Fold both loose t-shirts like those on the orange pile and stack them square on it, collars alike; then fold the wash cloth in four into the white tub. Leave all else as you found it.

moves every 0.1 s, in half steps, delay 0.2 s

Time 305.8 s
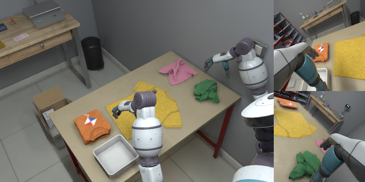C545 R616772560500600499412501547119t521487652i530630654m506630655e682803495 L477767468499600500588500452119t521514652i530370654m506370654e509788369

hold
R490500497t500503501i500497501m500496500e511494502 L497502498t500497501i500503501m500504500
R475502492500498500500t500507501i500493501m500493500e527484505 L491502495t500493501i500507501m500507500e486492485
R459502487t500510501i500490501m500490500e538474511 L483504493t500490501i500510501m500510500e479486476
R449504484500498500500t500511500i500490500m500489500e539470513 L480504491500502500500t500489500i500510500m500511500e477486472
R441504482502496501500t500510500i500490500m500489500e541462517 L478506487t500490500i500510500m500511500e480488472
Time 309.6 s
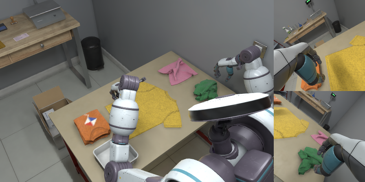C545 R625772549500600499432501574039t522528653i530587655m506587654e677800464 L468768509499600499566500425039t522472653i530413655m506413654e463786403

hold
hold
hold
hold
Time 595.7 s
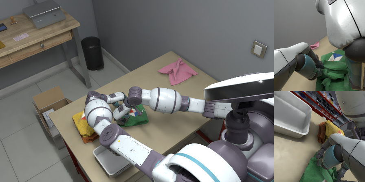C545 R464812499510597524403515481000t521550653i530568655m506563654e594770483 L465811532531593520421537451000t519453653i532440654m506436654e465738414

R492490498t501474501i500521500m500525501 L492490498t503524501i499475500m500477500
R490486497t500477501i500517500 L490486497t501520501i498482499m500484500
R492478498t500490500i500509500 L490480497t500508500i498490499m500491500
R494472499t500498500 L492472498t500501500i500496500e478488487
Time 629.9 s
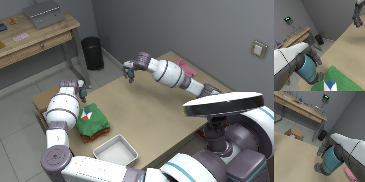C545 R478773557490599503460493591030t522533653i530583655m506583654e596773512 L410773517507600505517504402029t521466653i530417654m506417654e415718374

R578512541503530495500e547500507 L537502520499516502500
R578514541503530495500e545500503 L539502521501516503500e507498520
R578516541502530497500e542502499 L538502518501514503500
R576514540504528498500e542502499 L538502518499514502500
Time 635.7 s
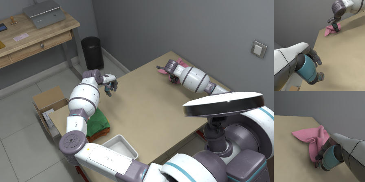C545 R554820599501600502548497588000t521544654i530564655m505564655e632783505 L448780534502600503456503410029t521466653i530417654m506417654e425726397

R490486489t503528490i499482493m501491496
R483480485t503531488i499480491m501490495
R481482482500498500500e497494505
R478486478500496500500i499479491
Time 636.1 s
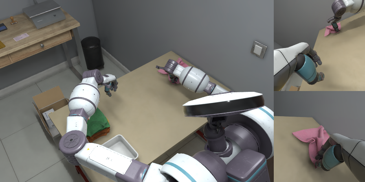C545 R552817597501600503548497588000t521545654i530564655m505563655e631783505 L448780534502600503456503410029t521466653i530417654m506417654e425726397

R476488477500494500500
R475490476500492500500
R475492476500492500500
R473494475498492499500
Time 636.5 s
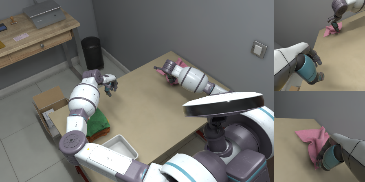C545 R547815593501600503545497589000t519546653i525565655m505562654e630783505 L448780534502600503456503410029t521466653i530417654m506417654e425726397

R472496477498494499500
R474496478500494500500
R479498481
R488500488500498500500
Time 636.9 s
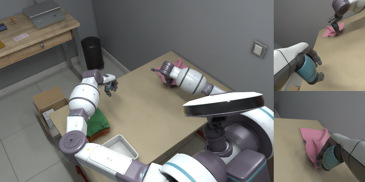C545 R541814588501600503540497592000t519546653i525565655m505562654e628784505 L448780534502600503456503410029t521466653i530417654m506417654e425726397

hold
hold
hold
hold
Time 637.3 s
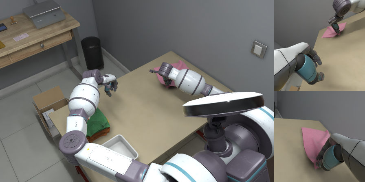C545 R540814586501600503539497592000t519546653i525565655m505562654e628785505 L448780534502600503456503410029t521466653i530417654m506417654e425726397

R490500489500498500500
R476500477500496500500
R466502466500494500500e490504497 L500500500500502500500
R463502460500492500500
R459502455500492500500 L500500500500504500500
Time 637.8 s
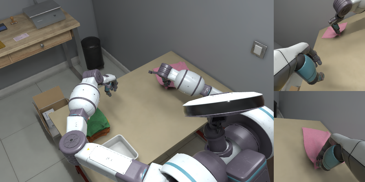C545 R536814582501600503537497593000t519546653i525565655m505562654e626785504 L448780534501600503456503410029t521466653i530417654m506417654e425727397

R456504449498490499500 L500502500
R455502446498490499500 L500502500500504500500
R455502443500490500500e482512494 L500502500
R454502440500490500500e482512494 L500502500500504500500
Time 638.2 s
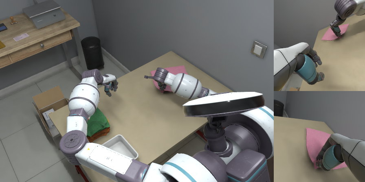C545 R526814571501600503530497595000t519546653i525565655m505562654e623788503 L448780534502600503453503412029t521466653i530417654m506417654e425727398

R457502440500488500500e482512492 L500502500500504500500
R455500439497486501500e483512490 L502502501500506500500
R454502436497482501500e486512492 L503504502500508500500
R455502434500480500500e488512493 L506506501500510500500
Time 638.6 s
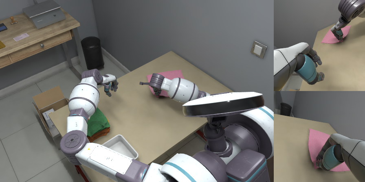C545 R517814560501600503522497597000t519546653i525565655m505562654e619790501 L448780534502600503451503413029t521466653i530417654m506417654e426728398

R458502433500478500500e489512491 L508506502500512500500
R462500431500478500500e492510490 L509506505500512500500
R466500431498478499500 L511506504500510500500
R473502435497478501500 L513508505500510500500
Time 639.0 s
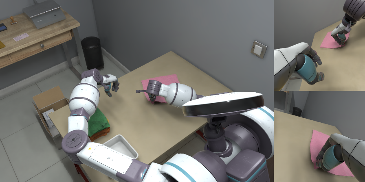C545 R509814546500600504507496600000t519546653i525565655m505562654e617793499 L449782534502600503444504417029t521466653i530417654m506417654e427729401

R482502440499476502500 L515510506500514500500
R492502439500474500500 L521514508500520500500e515504525
R497504438498470499500 L531516511500524500500
R504502438497468501500 L537520512499526502500
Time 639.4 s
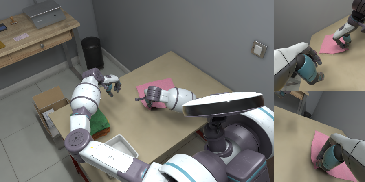C545 R504815531500600504487496599000t519546653i525565655m505562654e618795497 L454784536503600503434504425029t521466653i530417654m506417654e430731404

R510502436499468502500e545496499 L546524513499528502500
R519502439500468500500e553492501 L547526514500528500500
R526502444498468499500e560488500 L551528516500526500500
R538502451497470501500 L552532514500526500500
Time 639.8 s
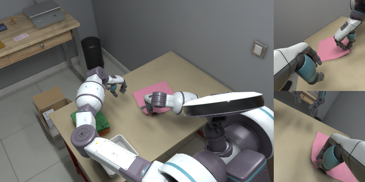C545 R506815520499600504468496595000t519546653i525565655m505562654e627794497 L461788538503600502422503438029t521466653i530417654m506417654e435734412

R546502457497472501500 L553532513500528500500
R548502466497474501500 L551534512500526500500
R548500473497476501500 L548532512499522502500
R544500480497480501500 L542530508499518502500
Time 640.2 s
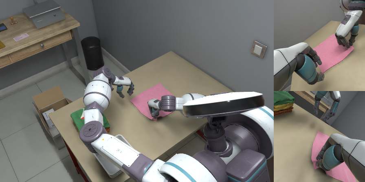C545 R515816510499600503447497585000t520546653i525565655m505562654e641791496 L474795541503600502410504456029t521467653i530417654m506417654e443738420

R540502484500484500500 L535526507500516500500
R524502491 L520514505
hold
L498500499
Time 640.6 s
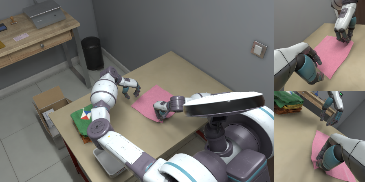C545 R522816507498600503440496580000t520546653i525565655m505562654e653786495 L480800542503600501407504464029t521467653i530417654m506417654e449741425

hold
hold
L505504499500504500500
L508512498500510500500
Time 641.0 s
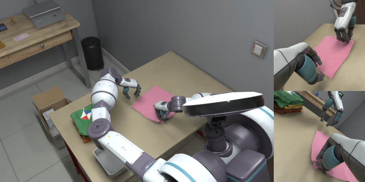C545 R522816507498600503440497580000t520546653i525565655m505562654e653786495 L479800542503600501407504464029t521467653i530417654m506417654e449741425

L512520495500514500500e512502512
Re501494505 L512526495500516500500
L512530495499516502500
L511532497499516502500
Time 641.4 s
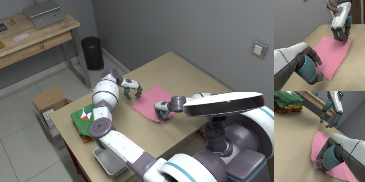C545 R522816507498600503440497580000t520546653i525565655m505562654e653786496 L481803541504600501404504472029t521467653i530417654m506417654e451742427

L508536498500516500500
L505538499500516500500
L503540499500514500500
L500540500499510502500
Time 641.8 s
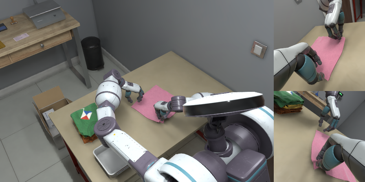C545 R522816507498600503440497580000t520546653i525565655m505562654e653786496 L483812541504600501401504485029t521467653i530417654m506417654e456745430

L500540500
L500534500
L500520500
hold
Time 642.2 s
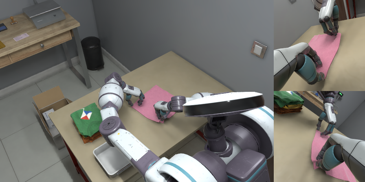C545 R522816507498600503440497580000t520546653i525565655m505562654e653786496 L483819541503600500401503488029t521467653i530417654m506417654e461748433

hold
hold
L504504500i500501500m500501500
L506504501t500496500i500504500m500504500
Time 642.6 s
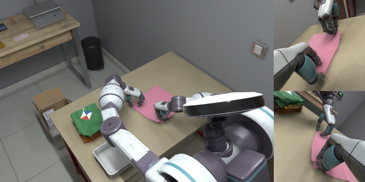C545 R522816507498600503440497580000t520546653i525565655m505562654e653785496 L483819541503600500401503488029t521466653i530417654m506417654e461749433

L506504501m500504500
L506504501501500498500i500504500m500504500
L506504501t500497500i500504500m500504500
L504504500t500497500i500504500m500504500
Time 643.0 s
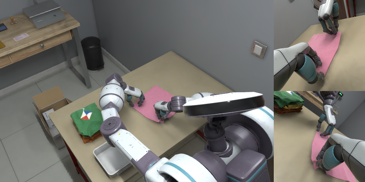C545 R522816507498600503440497580000t520546653i525565655m505562654e653785496 L484819541503600500401503488022t521463653i530421654m506421654e461749433

L506504501i500504500m500504500
L506504501t501497500i500504500m500504500
L506504501t501497500i500504500m500504500
L504504500t500496500i500504500m500504500
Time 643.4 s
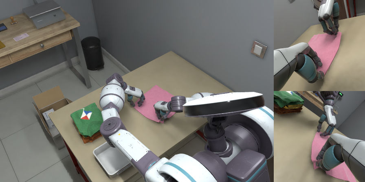C545 R522816507498600503440497580000t520546653i525565655m505562654e653785496 L485819541503600501401503488015t521461653i530426654m506426654e461749433

Li500504500m500504500
L503504499t500496500i500505500m500505500
Lt500496500i500505500m500505500
Lt500496500i500505500m500505500
